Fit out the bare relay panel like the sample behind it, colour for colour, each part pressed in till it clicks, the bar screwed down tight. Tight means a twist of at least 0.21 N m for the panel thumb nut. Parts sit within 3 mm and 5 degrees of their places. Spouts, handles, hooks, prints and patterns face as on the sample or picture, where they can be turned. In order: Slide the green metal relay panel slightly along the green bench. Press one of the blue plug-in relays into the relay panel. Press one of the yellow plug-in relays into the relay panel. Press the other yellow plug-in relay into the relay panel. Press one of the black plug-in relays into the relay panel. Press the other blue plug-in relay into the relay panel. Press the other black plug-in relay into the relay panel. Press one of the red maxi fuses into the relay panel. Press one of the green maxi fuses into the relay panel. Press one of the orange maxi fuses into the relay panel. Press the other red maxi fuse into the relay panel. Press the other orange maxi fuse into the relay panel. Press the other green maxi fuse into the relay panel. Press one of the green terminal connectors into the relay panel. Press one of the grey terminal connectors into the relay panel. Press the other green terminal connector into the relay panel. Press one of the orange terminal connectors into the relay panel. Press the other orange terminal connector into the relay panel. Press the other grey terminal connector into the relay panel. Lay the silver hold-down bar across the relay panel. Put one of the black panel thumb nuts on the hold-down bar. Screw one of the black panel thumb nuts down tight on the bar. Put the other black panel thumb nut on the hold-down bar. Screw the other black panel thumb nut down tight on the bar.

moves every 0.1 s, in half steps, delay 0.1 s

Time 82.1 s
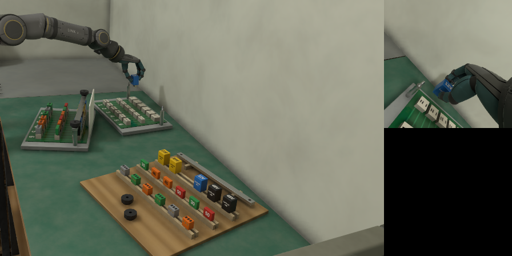C523 R458620635522597514582474551018t512524605i520555605m505555605e373569557

R497554494498496511500
R497556496498496509500
R500548498
R500536498
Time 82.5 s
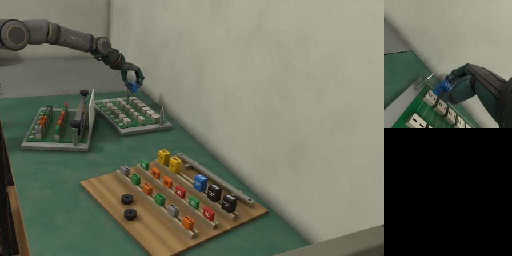C523 R457629634517598513582479553018t512524605i520555605m505555605e375573557

R500520498500500502500
hold
hold
hold
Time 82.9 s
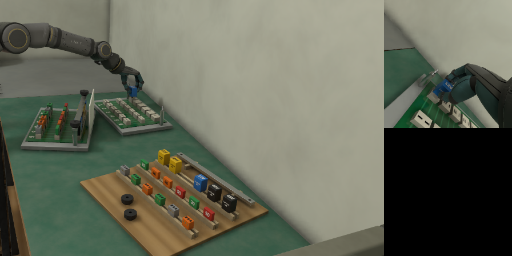C523 R457631634516598513582479553018t512524605i519555605m505555604e375574558

R500510500t501519493i499490497m500492497
R500516500t503529487i498484495m500487495
R500524500t504532485i498483494m500486494
R500530498m499485494
R500534498t504530486
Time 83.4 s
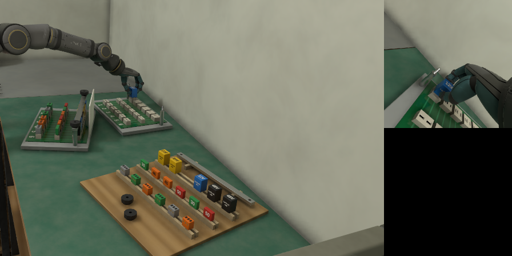C523 R457633635517598513582479553016t511526604i520555605m506555604e375575558

R500540498
Rt505531485
hold
R500528500
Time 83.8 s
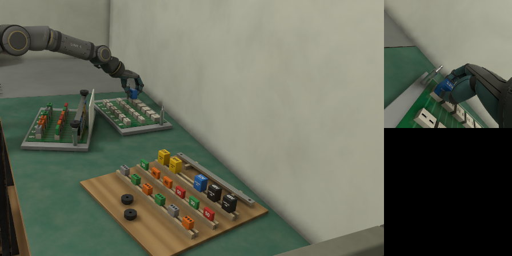C523 R457634634517598514582478553016t511527604i520555605m505556605e375576558

hold
hold
hold
R500516500
R500506500
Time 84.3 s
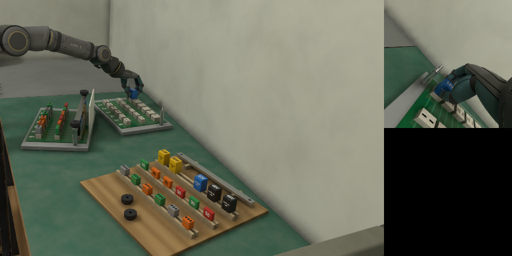C523 R457634634517598514582478553016t511527604i520555605m505556605e376577558

R500498500
R500494500t504523490i499487496m500488495
R500496500t501508498i500496499m500496499
R500498500t500499500i500501500m500501500
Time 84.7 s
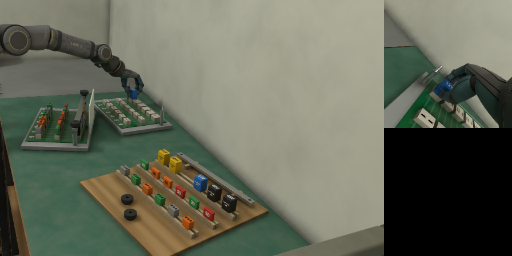C523 R457634634516598513582480553017t511526604i520556605m505556605e376576558

hold
R500492498t500499500i499502500m500502500
R500466498t500499500i500502500m500502500
R501436494t500493500i500506500m500506500
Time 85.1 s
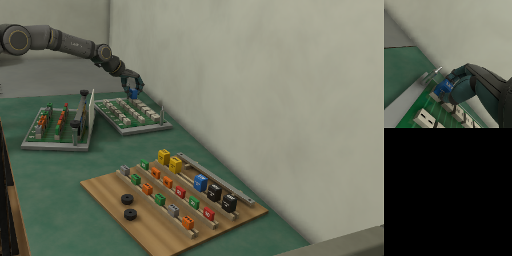C523 R457632634516598513582480553022t511524604i519558606m505559605e375575558

R508406476t501490500i500507500m500507500
R513398453t501492500i500504500m500504500
R524412422500498500500t501496500
R531438396t501499500
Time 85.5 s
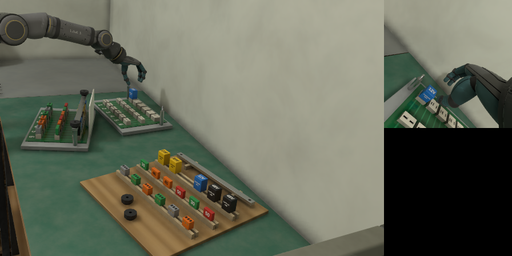C523 R459617628516598513582479554036t512515604i520564606m505564605e375564553

R536466379498496500500
R539484372
R540494370
R540498370500498500500
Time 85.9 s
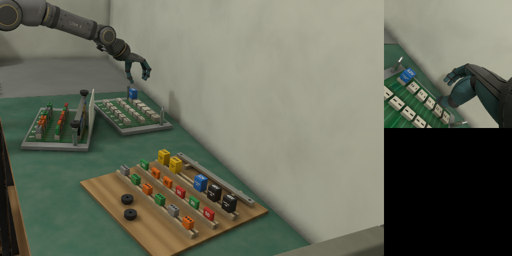C523 R465612608516598513581480555036t512515604i520564606m505564605e377552540

R540498368500496500500
R540500368500496500500
R540498370500496500500
R540500370500496500500
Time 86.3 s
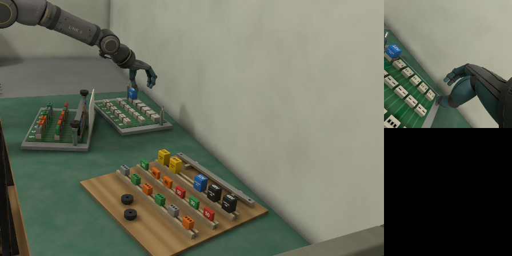C523 R472612585516598513580479557036t512515604i520564606m505564605e381548524

R540498370500496500500
R540498368500496500500
R540498370500496500500
R540500370
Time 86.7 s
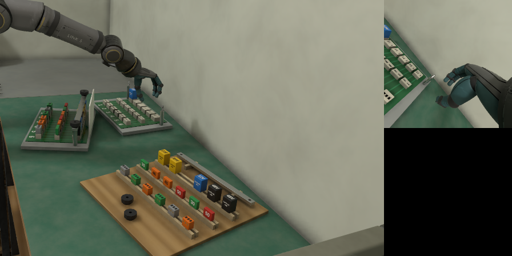C523 R479612563516598513578479559036t512515604i520564606m505564605e384549509

R540498370500496500500
R538500370
R540498370500496500500
R540498370
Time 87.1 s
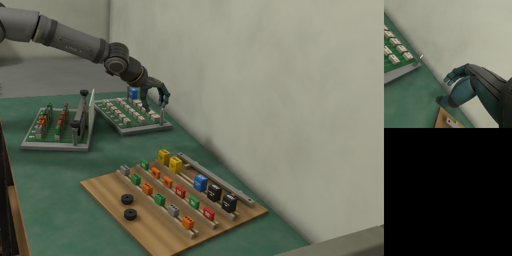C523 R486612541516598514577479560036t512515604i520564606m505564605e386554497

R540498370
R537504375500498500500
R532530392
R525558418500498500500
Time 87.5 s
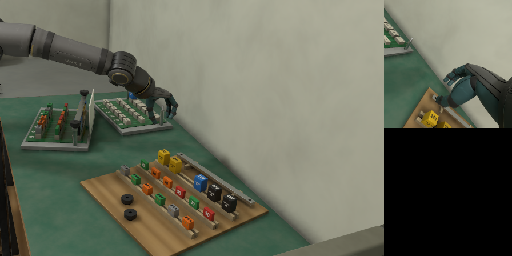C523 R492613520516598514576479561036t512515604i520564606m505564605e389563490

R515580452
R506582478498498498500
R501560496
hold
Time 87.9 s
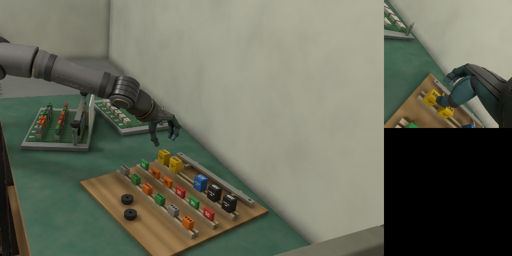C523 R494626514516598513575479562036t512515604i520564606m505564605e392571487

R500508502500500500500
hold
hold
R504518499
R506536499
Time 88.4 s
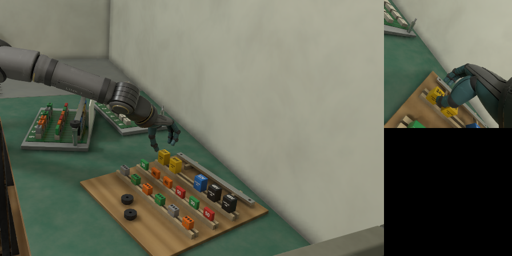C523 R494627514516598514575479562036t512515604i520564606m505564605e392572487

R506546499
R502542500
R500526500
hold
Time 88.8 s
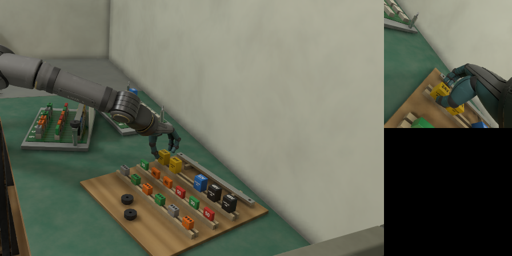C523 R495634513516598514575479562036t512515604i520564606m505564605e394576487

hold
Rt500503500i500497500m500497500
Rt500505500i500494500m500495500
hold
